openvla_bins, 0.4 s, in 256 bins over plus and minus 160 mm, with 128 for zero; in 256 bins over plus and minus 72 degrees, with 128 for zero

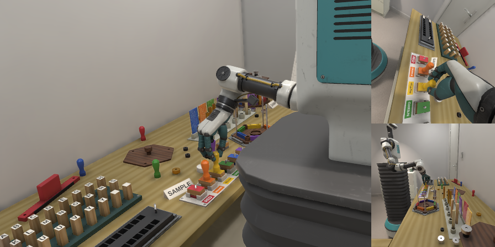R 90 95 1145, 10 94 32, -86 24 -44, 14, tips 13 31 124, 24 60 126, 6 61 125, -10 40 62, -21 40 56. Base. Camera 546, -10 -94 -32

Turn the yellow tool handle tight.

129 130 128 134 184 146 1 128 127 128 128 128 128 128 128 128 128 129 126 127 128 126 128 128 128
